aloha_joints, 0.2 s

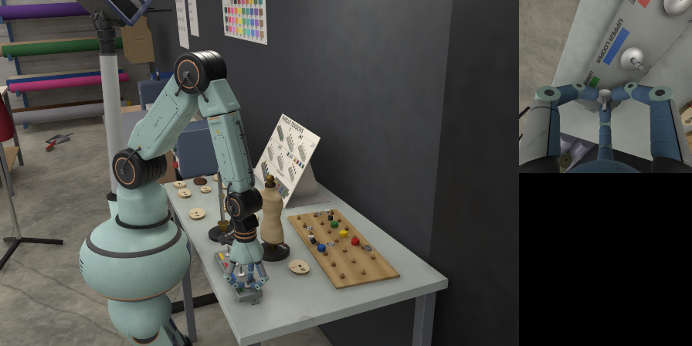R joints 53 33 131 12 14 -65, 212 -296 24, -1 0 -100, 100 1 -1, 20, tips 0 -19 132, 15 8 132, -15 8 132. Torso joints 321. Base. Camera -127 -1374 782, 32 88 -35, 93 -35 -5
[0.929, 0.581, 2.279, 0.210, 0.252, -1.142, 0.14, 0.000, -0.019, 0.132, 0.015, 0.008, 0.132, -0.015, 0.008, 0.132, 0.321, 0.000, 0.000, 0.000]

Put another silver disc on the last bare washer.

[0.929, 0.581, 2.279, 0.210, 0.252, -1.142, 0.18, 0.000, -0.023, 0.132, 0.018, 0.010, 0.132, -0.018, 0.010, 0.132, 0.321, 0.000, 0.000, 0.000]
